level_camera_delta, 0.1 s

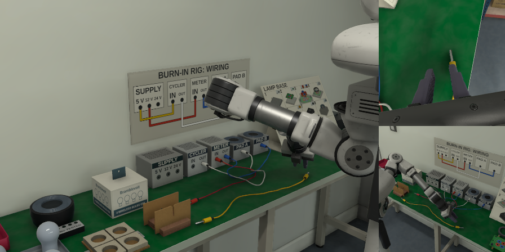R 410 574 1386, 28 78 56, 89 1 -45, 26. Base. Camera 637, 0 29 96, 100 0 0

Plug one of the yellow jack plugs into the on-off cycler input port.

R505504481499510500500 B500500500
